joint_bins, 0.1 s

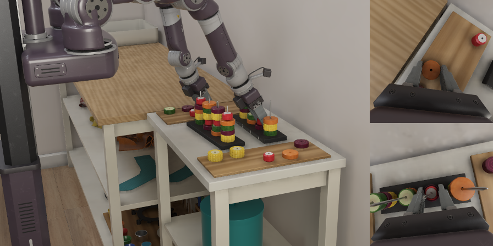R joints -19 76 15 62 -104 9 -60, 612 -33 48, 50 1 -87, 1 -100 0, 37. L joints 6 59 44 68 -156 22 -7, 525 270 26, 46 20 -86, 40 -92 0, 45. Torso joints 906. Base. Camera -131 -1592 638, 28 90 -33, 95 -31 -4

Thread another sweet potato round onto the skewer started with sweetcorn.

127 114 143 129 120 129 137 99 125 121 128 134 133 127 125 117 128 128 128 128
